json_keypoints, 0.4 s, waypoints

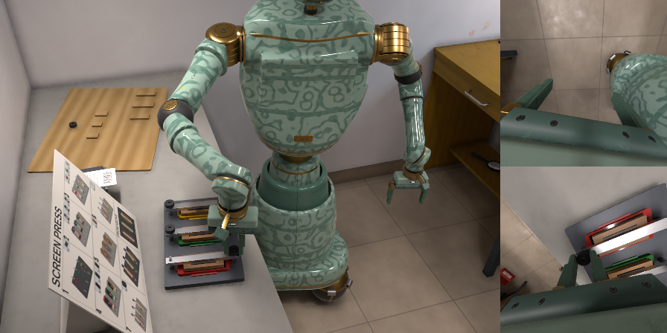R 617 -217 861, 0 0 -100, -7 -100 0, 24. L 83 406 527, 1 0 -100, 0 -100 0, 110. Base. Camera 1432 -195 1744, -79 2 -61, 2 100 0
{"right": {"points": [617.4, -216.3, 980.6, 618.3, -194.6, 860.5, 615.4, -238.8, 860.7]}, "left": {"points": [82.5, 406.2, 647.4, 83.2, 341.4, 527.3, 83.5, 471.4, 527.5]}, "base": [0.0, 0.0, 0.000]}

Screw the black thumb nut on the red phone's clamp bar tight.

{"right": {"points": [617.8, -216.3, 981.2, 634.0, -205.5, 861.1, 600.3, -228.0, 861.4]}, "left": {"points": [83.1, 406.3, 647.8, 83.1, 341.4, 527.7, 83.1, 471.4, 527.8]}}
